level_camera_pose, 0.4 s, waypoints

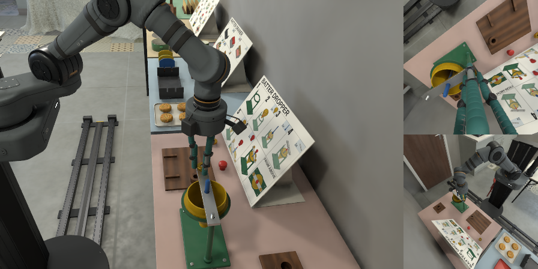R 29 580 629, 0 100 1, -33 -1 94, 27. Base. Camera 1541, 3 60 80, 100 -5 0
R507645407500600501467499594027 B500500500

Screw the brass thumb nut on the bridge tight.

R507645407500600501466499594044
